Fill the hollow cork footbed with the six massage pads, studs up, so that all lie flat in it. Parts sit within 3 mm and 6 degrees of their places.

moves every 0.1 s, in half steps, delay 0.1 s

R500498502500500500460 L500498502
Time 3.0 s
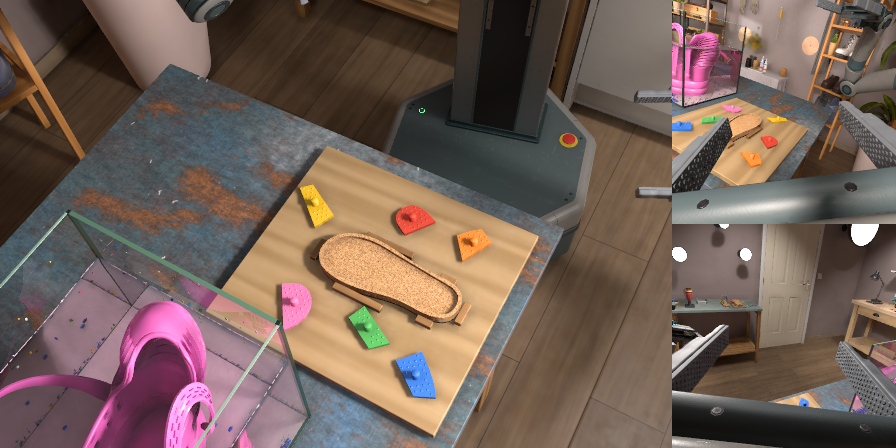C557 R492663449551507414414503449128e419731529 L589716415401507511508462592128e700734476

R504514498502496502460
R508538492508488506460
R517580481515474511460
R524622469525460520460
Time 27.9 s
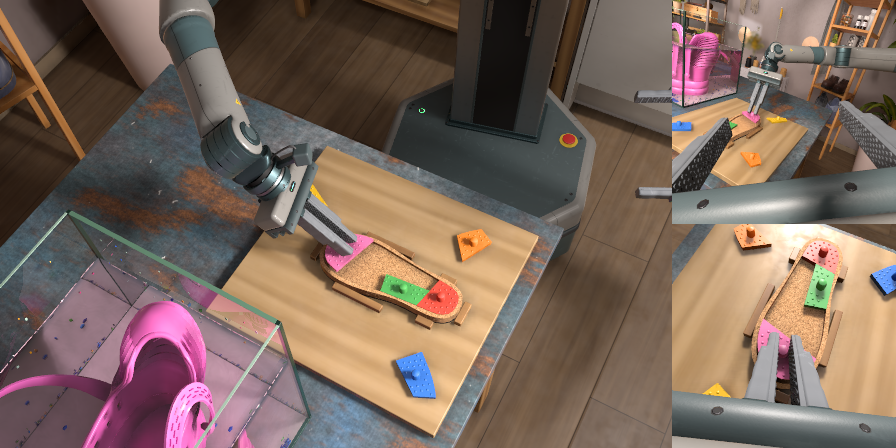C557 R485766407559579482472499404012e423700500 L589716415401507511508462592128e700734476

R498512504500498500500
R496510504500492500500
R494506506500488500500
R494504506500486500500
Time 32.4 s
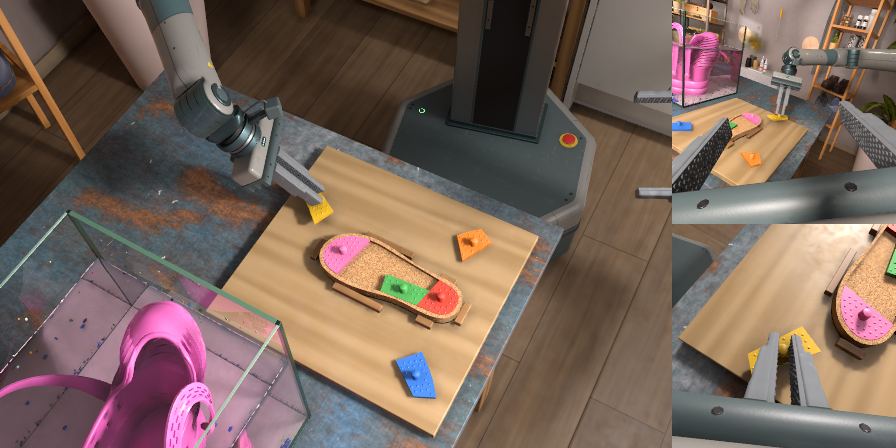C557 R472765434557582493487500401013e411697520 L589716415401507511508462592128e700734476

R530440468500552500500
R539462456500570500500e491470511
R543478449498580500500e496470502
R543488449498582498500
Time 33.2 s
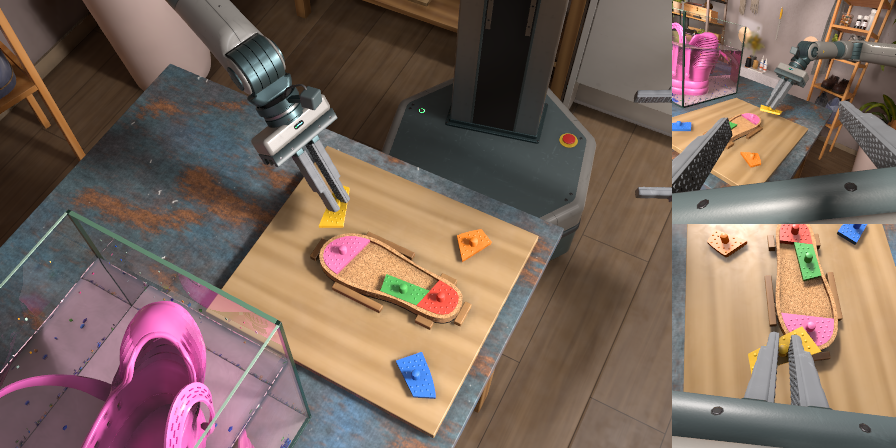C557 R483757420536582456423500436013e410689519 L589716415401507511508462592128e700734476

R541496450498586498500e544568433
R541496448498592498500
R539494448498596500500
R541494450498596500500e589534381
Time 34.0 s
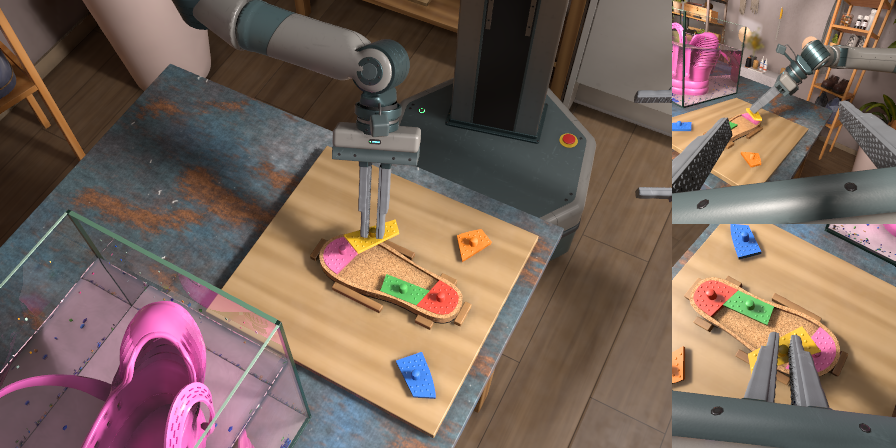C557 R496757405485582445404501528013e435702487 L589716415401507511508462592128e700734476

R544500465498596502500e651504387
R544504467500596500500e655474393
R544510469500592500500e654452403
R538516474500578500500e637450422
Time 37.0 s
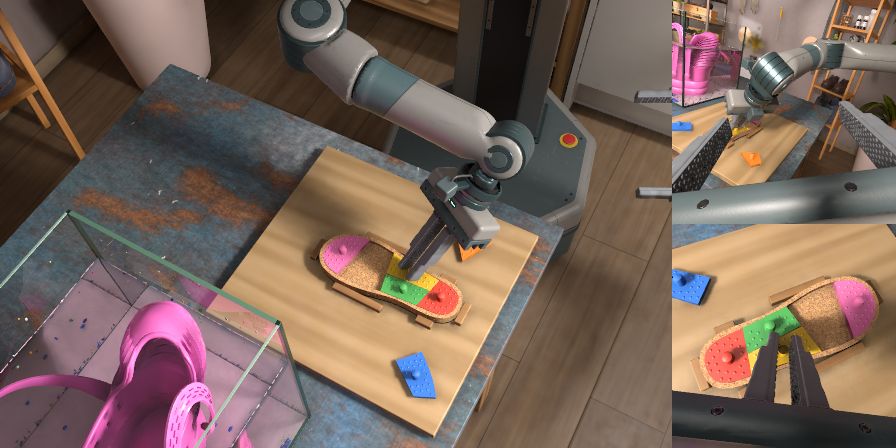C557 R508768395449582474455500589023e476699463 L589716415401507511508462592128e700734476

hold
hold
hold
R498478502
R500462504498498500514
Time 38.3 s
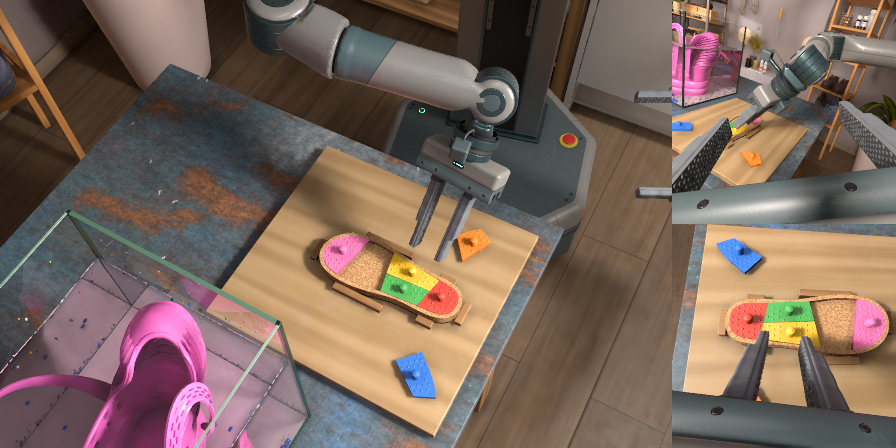C557 R518760401471581450414500551036e461692468 L589716415401507511508462592128e700734476

R559500544502408500500e434478534
R559500546502408500500
R559506550500410500500
R557514550500412498500
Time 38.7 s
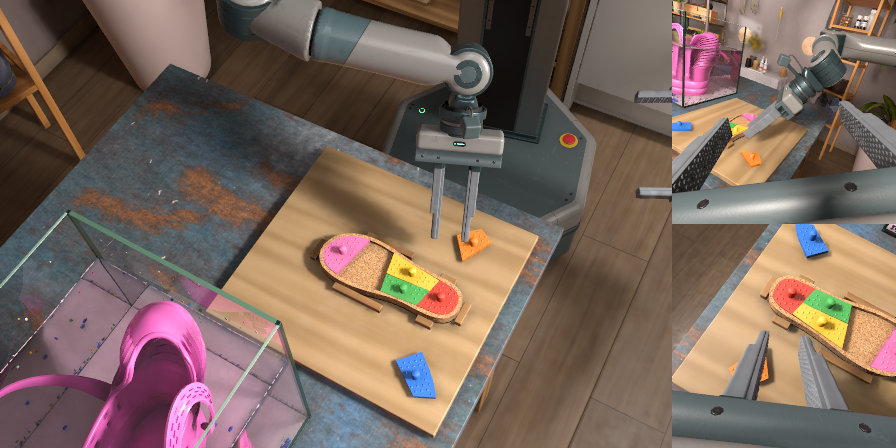C557 R528760408497582442400499503036e450689473 L589716415401507511508462592128e700734476

R549526543500424498500e454502531
R538530534500440498500
R525526522500462498500
hold
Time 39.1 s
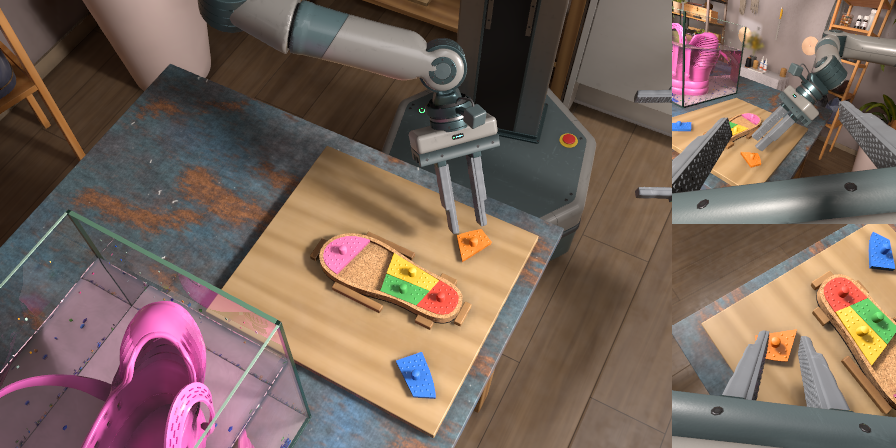C557 R534764413517582445405500470036e445689477 L589716415401507511508462592128e700734476

R504506506
hold
hold
hold
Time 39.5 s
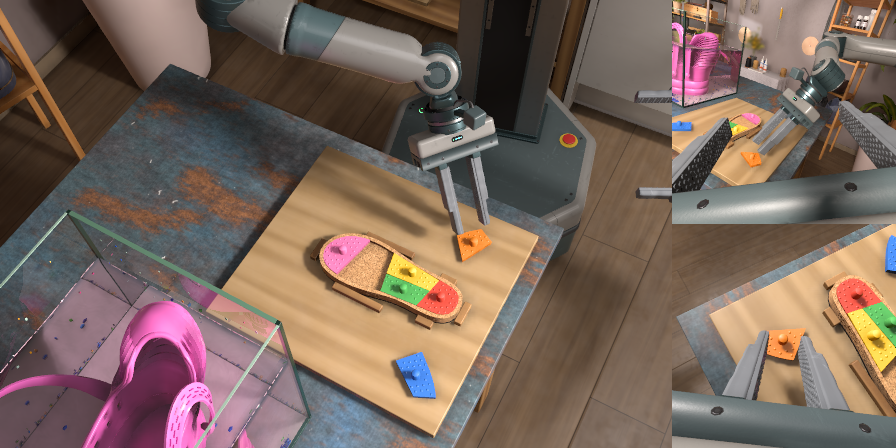C557 R535766414521582446406500465036e444690478 L589716415401507511508462592128e700734476

R505518486500500502500
R512536473
R514540469
R509528477
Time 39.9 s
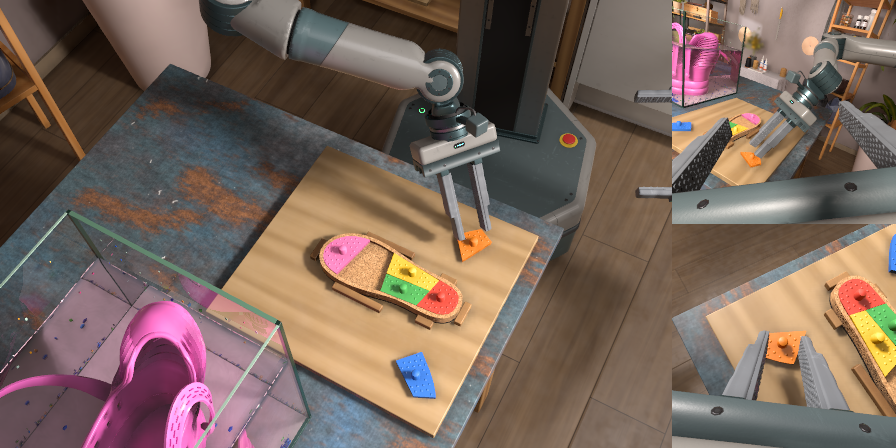C557 R537770411520582446407499465036e446693476 L589716415401507511508462592128e700734476

R503514490500502500500
R500504498500502500464
hold
R500498502500500500500
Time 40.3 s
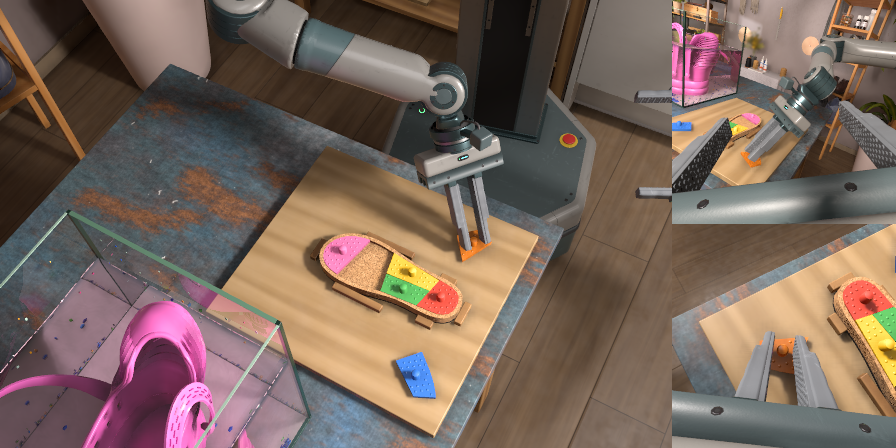C557 R537772409519582446406499465013e448694476 L589716415401507511508462592128e700734476

hold
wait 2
R498464502e498474498
R496434502500502500500e494450498
R480416497500510500500e488438501
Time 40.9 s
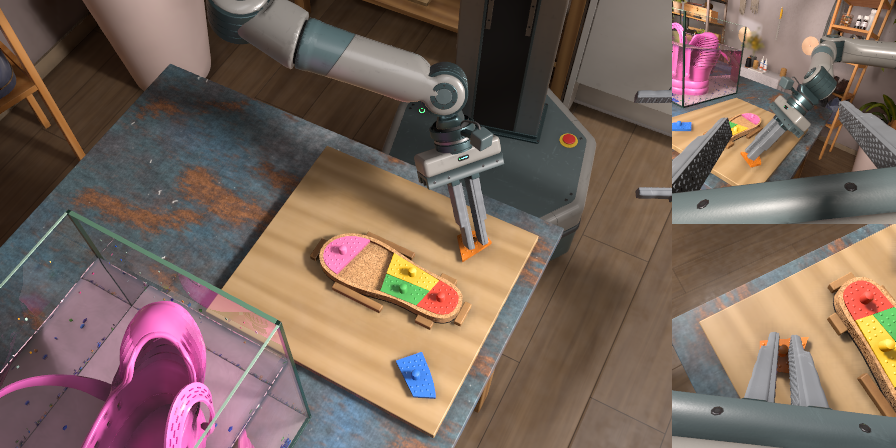C557 R537771409519582446406499465013e448694476 L589716415401507511508462592128e700734476

R456422495500524500500e486446505
R421442489500544500500e479470513
R389460483500560500500e479484515
R369478480500572500500e477496517
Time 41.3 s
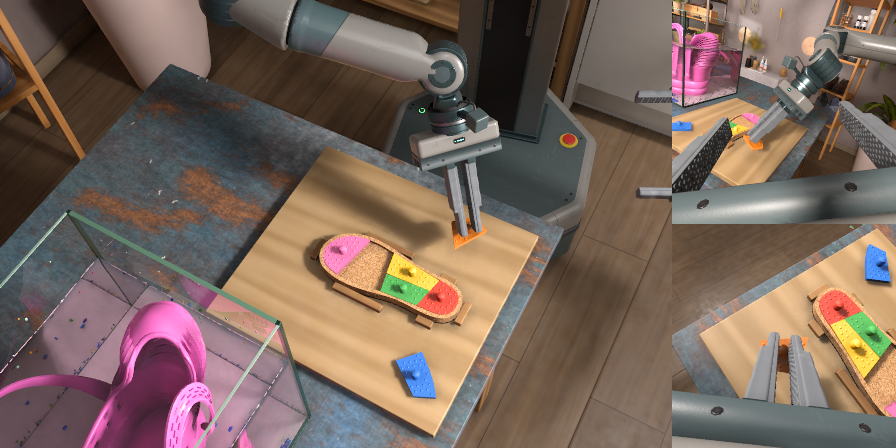C557 R530759408512582444402500479013e444684477 L589716415401507511508462592128e700734476

R359490479500578500500e483502513
R357500479498580500500e489508509
R361510484500578502500
R380520489500566502500
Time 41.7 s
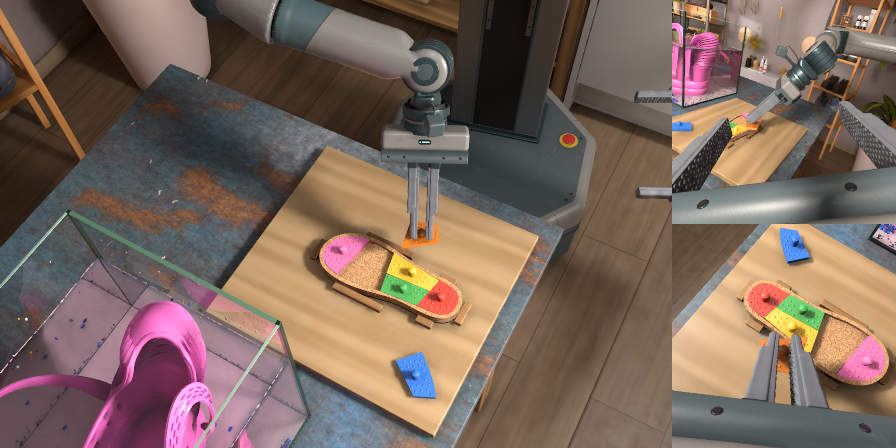C557 R509757404489582444402500520013e441685480 L589716415401507511508462592128e700734476

R406526492500552502500
R440536496500532502500
R470540498
R488532501498506500500
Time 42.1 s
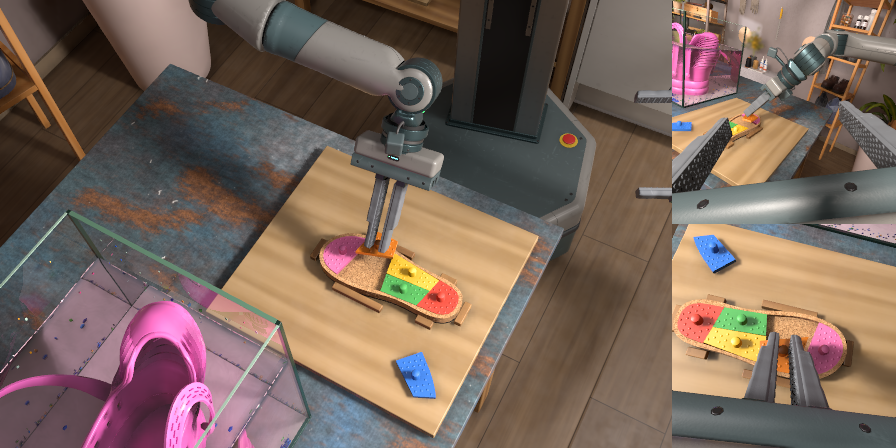C557 R494762403474582450411499546013e441689480 L589716415401507511508462592128e700734477

R498518502498502500500
hold
hold
hold
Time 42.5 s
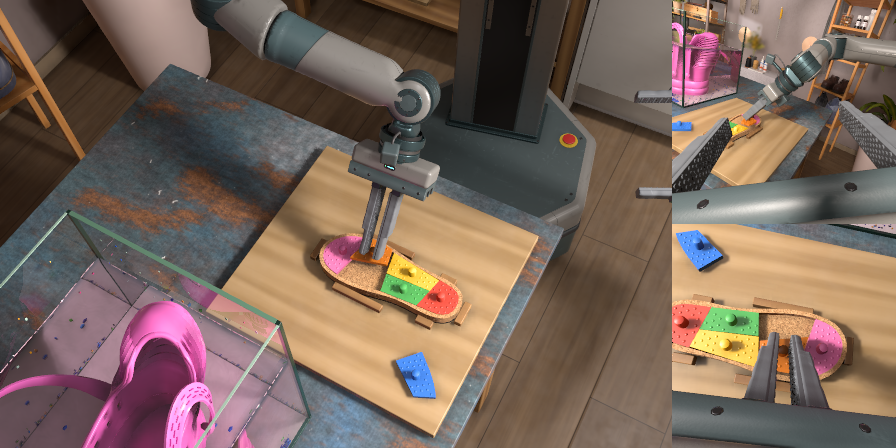C557 R494765402473582450412500547013e441691480 L589716415401507511508462592128e700734477

hold
R498502502
R498504502
R498508502
R498510502
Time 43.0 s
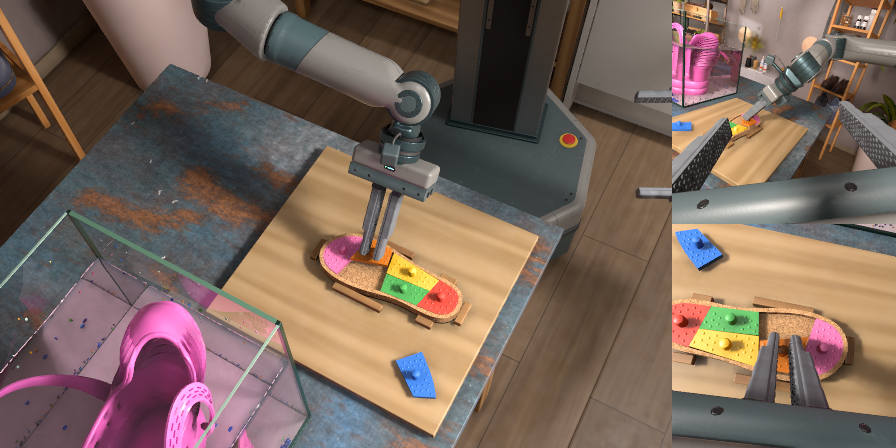C557 R494766402473582450412500547013e441691480 L589716415401507511508462592128e700734477

R500512504
R500510506
R500506506
R500504506
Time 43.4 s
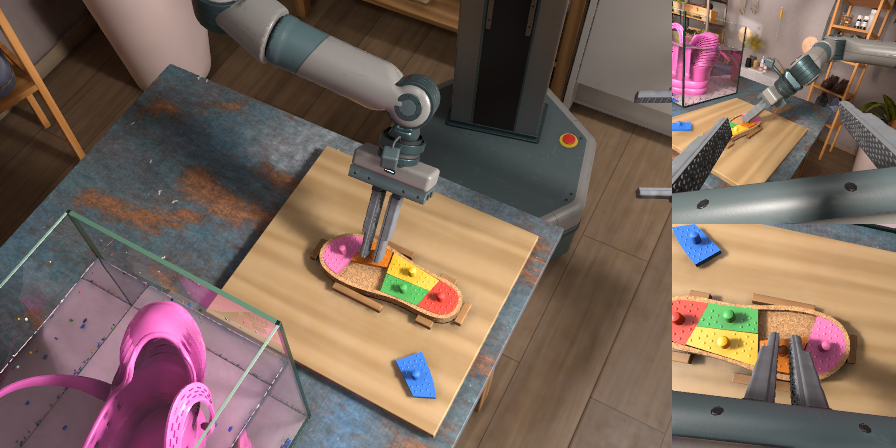C557 R494768403473582450412500547013e441693480 L589716415401507511508462592128e700734477

hold
hold
R500498504
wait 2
R498498502500500500510
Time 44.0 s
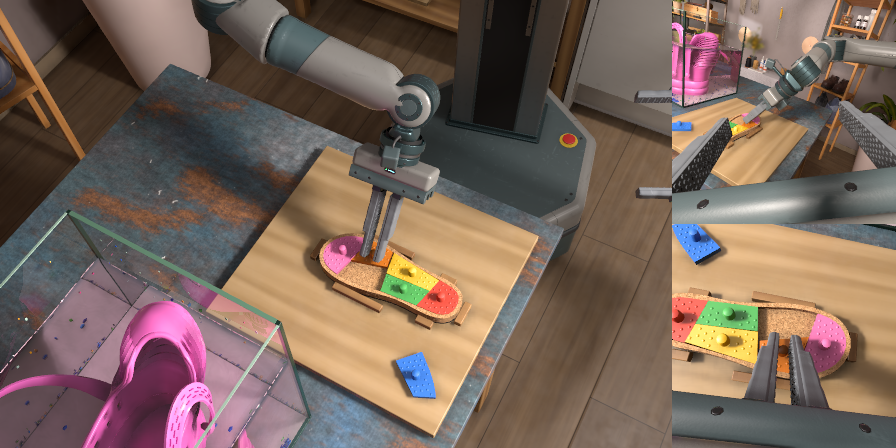C557 R494768403473582450412500547013e441693480 L589716415401507511508462592128e700734477

hold
hold
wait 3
R500480502e502486496
R500462500500498500513e500472496
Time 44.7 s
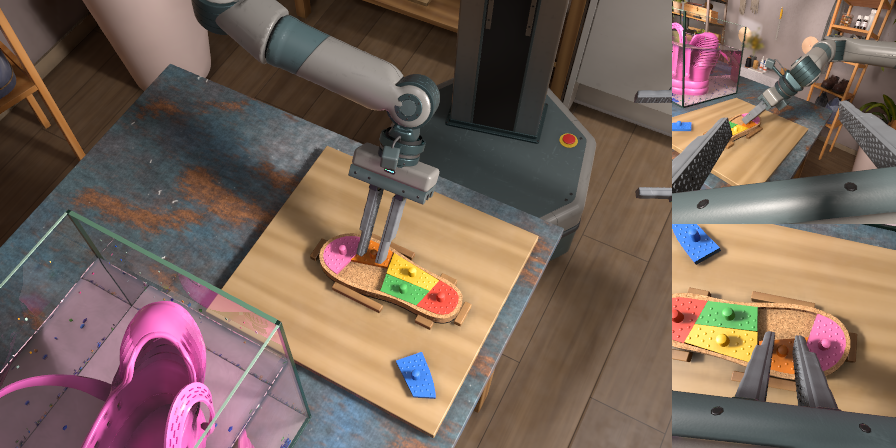C557 R494768403473582450412500547023e441693480 L589716415401507511508462592128e700734477

R505452480498486500500
R513456455498472500500
R523468415498448500500
R533480382498428500500
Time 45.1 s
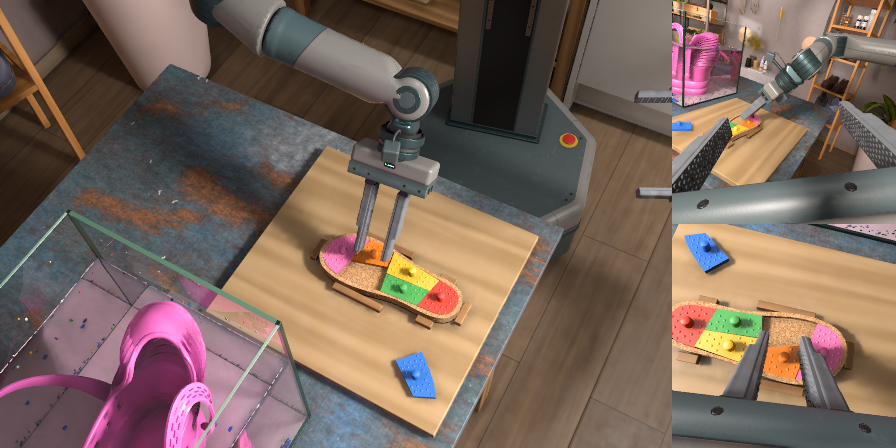C557 R495762399477582447408500539036e441688480 L589716415401507511508462592128e700734476

R541488360496412500500e517488485
R543492354494408500500e530484476
R538496368492416500500e536486474
R533498386492428498500e546500467
